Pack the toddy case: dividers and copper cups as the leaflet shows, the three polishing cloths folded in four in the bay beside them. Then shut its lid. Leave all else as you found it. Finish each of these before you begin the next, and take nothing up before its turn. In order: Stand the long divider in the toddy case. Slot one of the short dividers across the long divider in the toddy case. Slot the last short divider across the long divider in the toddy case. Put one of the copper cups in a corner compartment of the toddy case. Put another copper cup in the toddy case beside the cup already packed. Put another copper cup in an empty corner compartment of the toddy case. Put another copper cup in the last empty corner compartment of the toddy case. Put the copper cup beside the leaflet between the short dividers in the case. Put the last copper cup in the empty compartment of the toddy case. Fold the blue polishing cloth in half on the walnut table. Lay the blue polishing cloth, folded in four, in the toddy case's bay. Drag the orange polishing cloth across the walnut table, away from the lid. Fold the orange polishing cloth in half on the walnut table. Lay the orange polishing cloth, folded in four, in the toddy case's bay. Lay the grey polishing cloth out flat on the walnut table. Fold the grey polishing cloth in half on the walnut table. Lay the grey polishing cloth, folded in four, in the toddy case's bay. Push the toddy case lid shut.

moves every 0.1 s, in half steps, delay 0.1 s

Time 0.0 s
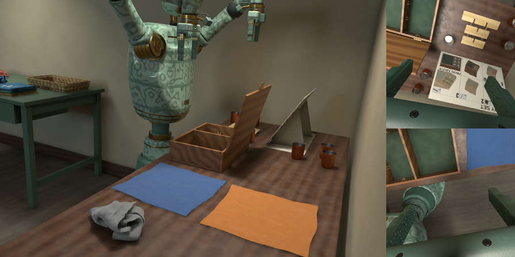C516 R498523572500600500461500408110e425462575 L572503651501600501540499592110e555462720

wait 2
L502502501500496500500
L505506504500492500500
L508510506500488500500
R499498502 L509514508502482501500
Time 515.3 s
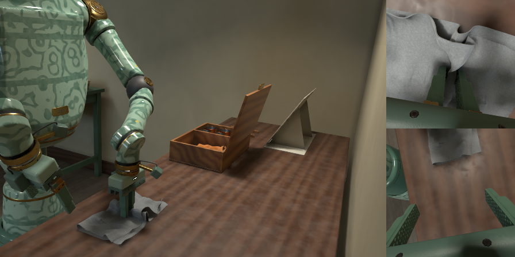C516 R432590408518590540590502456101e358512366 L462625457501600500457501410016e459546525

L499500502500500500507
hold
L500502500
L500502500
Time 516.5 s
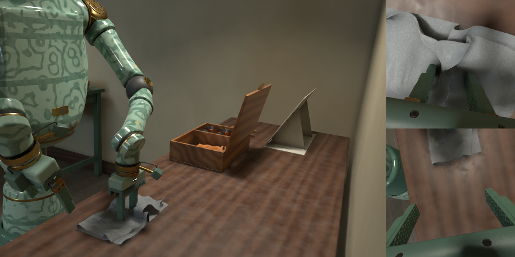C516 R432590408518590540590502456101e358512366 L462626457500600501457501410050e459546525

hold
L500502500
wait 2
L500496500
L500494500
L500488500
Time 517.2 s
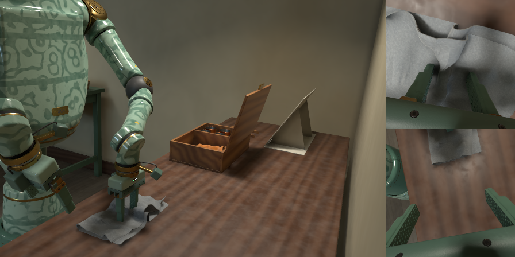C516 R432591408518590540590502456101e358512366 L462626457501600501457501410050e459546525

L497484500
L498480499
L498482496
L497488495
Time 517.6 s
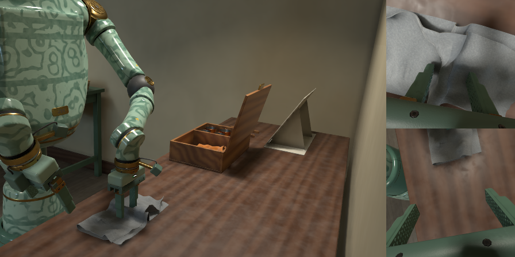C516 R432590408518590540590502456101e358512366 L462622457501600500457501410050e460545525

L497494495
hold
hold
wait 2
L500504506499500502494
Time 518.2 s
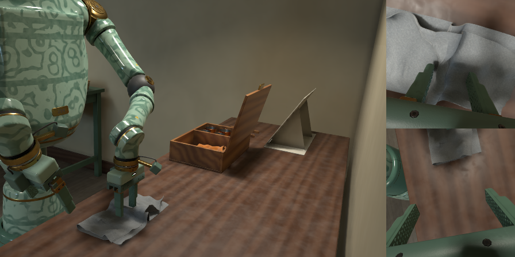C516 R432590408518590540590502456101e358512366 L462621456501600501457501410050e460545525

L501510508
L502516507499500502500
L502516504
L502510501
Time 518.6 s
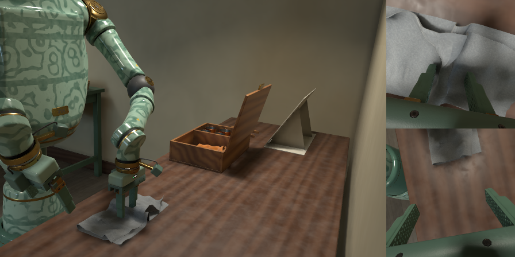C516 R432590408518590540590502456101e358512366 L462624457499600500457500410044e460546526

hold
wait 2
L499500502
L499504502
L500506500
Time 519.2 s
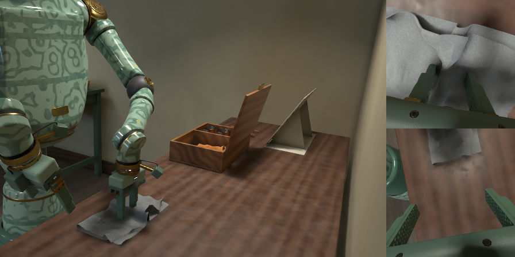C516 R432590408518590540590502456101e358512366 L462625457499600500457500410044e459546526

L498506499
L498506499
L499506502
L499506502
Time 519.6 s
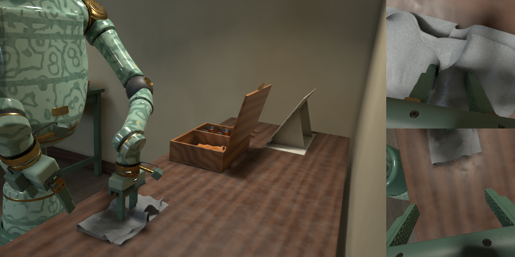C516 R432590408518590540590502456101e358512366 L462626457500600500457500410044e459546525

hold
hold
hold
L499504502499500502492
hold
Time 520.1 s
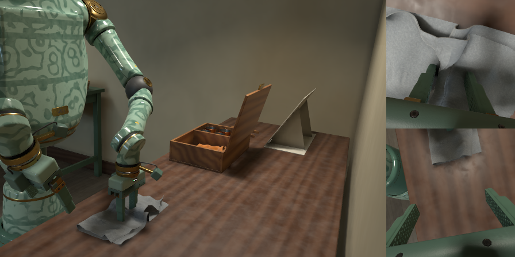C516 R432590408518590540590502456101e358512366 L462626457500600500456500410041e459546525

hold
hold
L499506502500500500495
hold
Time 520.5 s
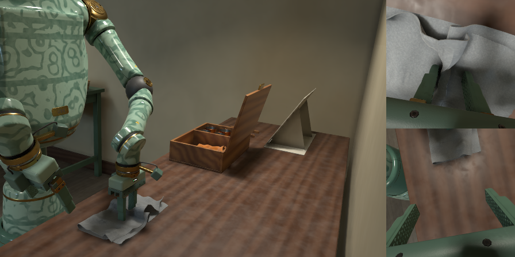C516 R432590408518590540590502456101e358512366 L462626457500600500456500410031e459546525

hold
hold
L499504502499500502493
hold
hold
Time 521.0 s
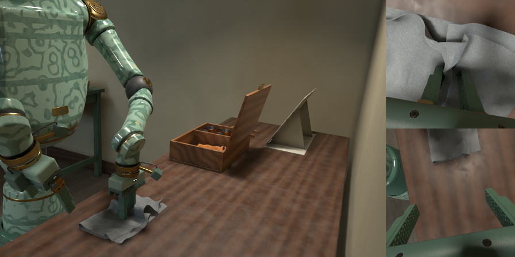C516 R432590408518590540590502456101e358512366 L462626457500600500456500410025e459546525

L499506502
L499506502500500500494
hold
hold
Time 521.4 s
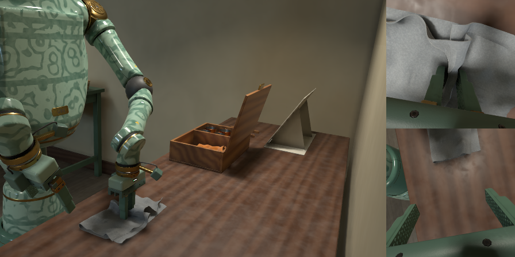C516 R432590408518590540590502456101e358512366 L462626457500600500456500410019e459546525

L499504502
L499504502499500502493
hold
L499506502
hold
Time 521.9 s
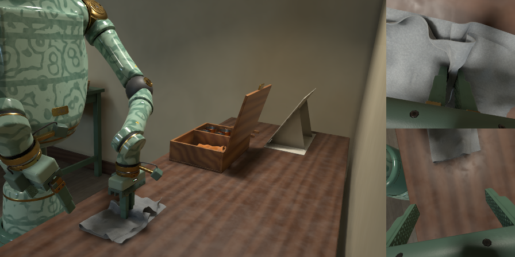C516 R432590408518590540590502456101e358512366 L462626457500600500456500410012e459546525

L499506502500500500494
L499504502500500500494
hold
L500506503
hold
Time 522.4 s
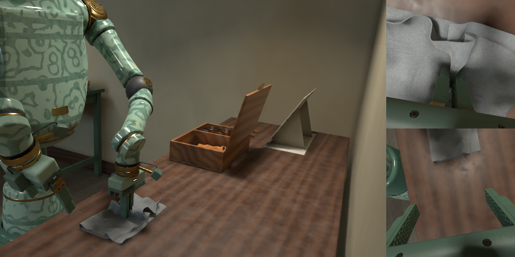C516 R432590408518590540590502456101e358512366 L462626457500600500456500410006e459546525

L500506503500498500490
hold
hold
hold
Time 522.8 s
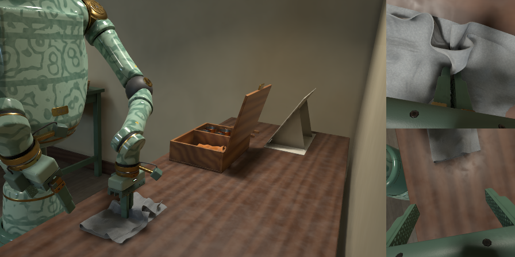C516 R432590408518590540590502456101e358512366 L462626457500600500457500410004e459546525

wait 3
L502496501
L500490503
L500480503
L499472502
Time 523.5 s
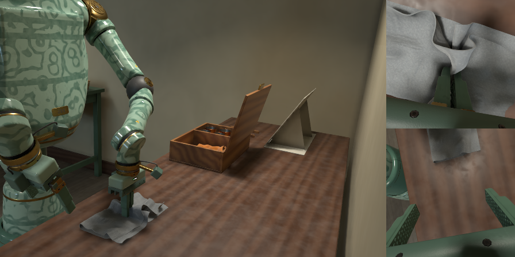C516 R432591408517590540590502456101e358512366 L462624457500600500457500410004e460546526

L500468500
L500468500
L500468500
L500468500
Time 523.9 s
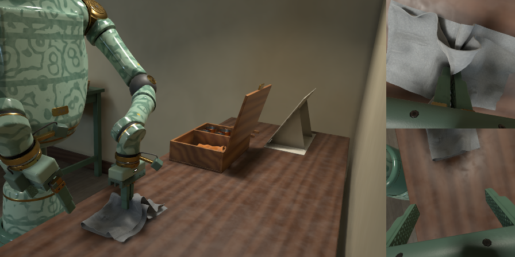C516 R432590408518590540590502456101e358512366 L462618457500600500457500410004e462544527

L500474500
L500482500
hold
L499498502
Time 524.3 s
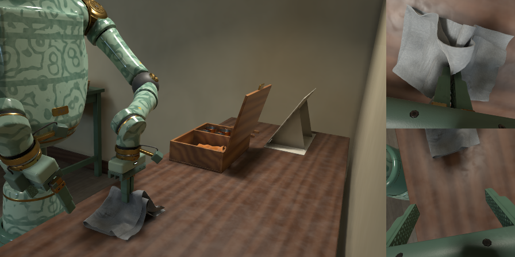C516 R432590408518590540590502456101e358512366 L462614457500600500457500410004e464543528

hold
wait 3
L500490500
L500480500
L500470500
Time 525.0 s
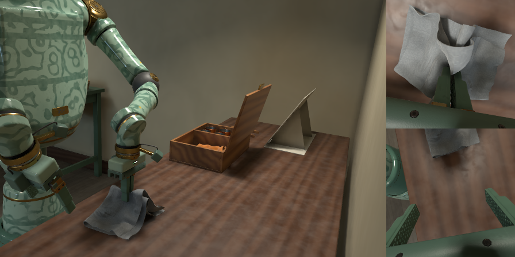C516 R432590408518590540590502456101e358512366 L462612457500600500457500410004e464542528

L499462502
L499454502
L500450500502502501500
L500450500
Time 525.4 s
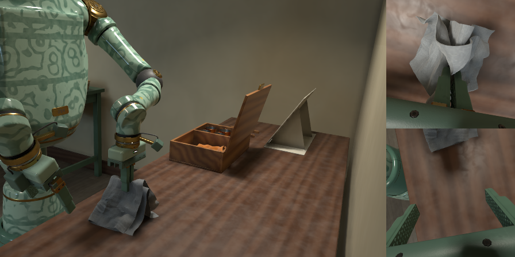C516 R432590408518590540590502456101e358512366 L462603457500600500457500410004e468539529

L500448500
L499448502500500500500
L499448502
L500454500
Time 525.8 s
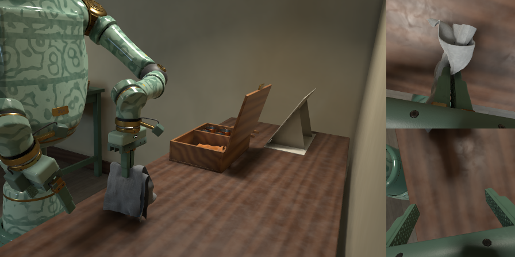C516 R432590408518590540590502456101e358512366 L462593457500600500456500410004e471534529

L500462500
L500472500
L497480500
L499490502
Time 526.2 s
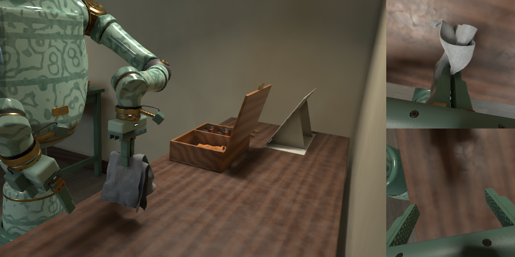C516 R432590408518590540590502456101e358512366 L462586457500600500456500410004e474531529

hold
hold
hold
hold
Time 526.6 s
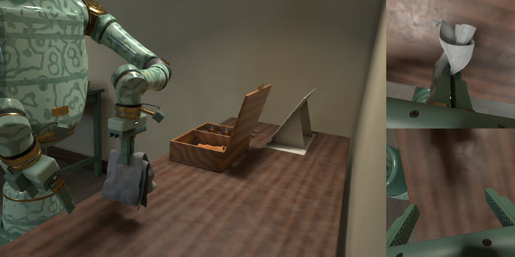C516 R432590408518590540590502456101e358512366 L462586457500600500456500410004e474531529

hold
hold
hold
hold
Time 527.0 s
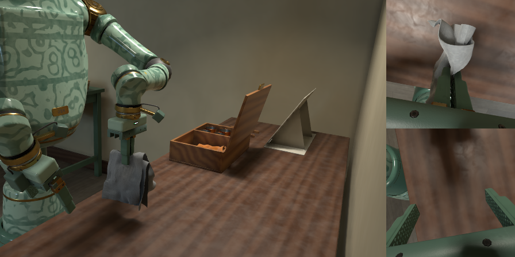C516 R432590408518590540590502456101e358512366 L462586457500600500456500410004e474531529

hold
hold
hold
L500498500
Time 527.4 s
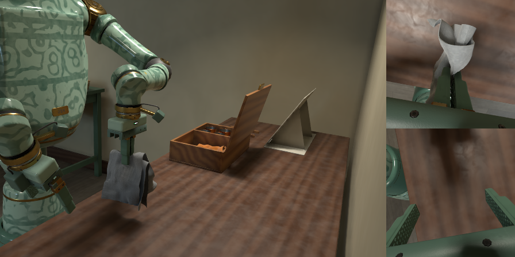C516 R432590408518590540590502456101e358512366 L462586457500600500456500410004e474531529

hold
hold
hold
hold
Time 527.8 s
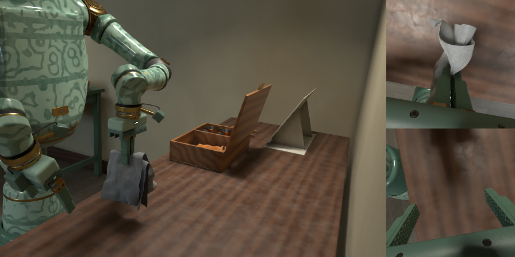C516 R432590408518590540590502456101e358512366 L462586457500600500456500410004e474531529

hold
hold
L499498504500496500500
L501496508500492500500
L501496514500488500500
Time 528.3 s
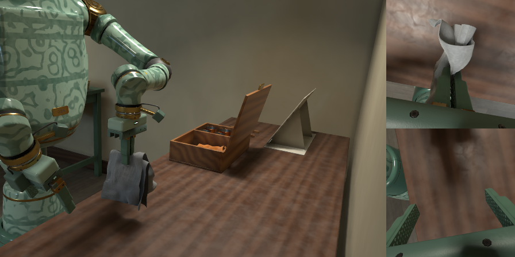C516 R432590408518590540590502456101e358512366 L462586458500600500458500409004e474530529

L502494520500486500500
L503492524500482500500
L503492524500480500500
L502492525502478501500
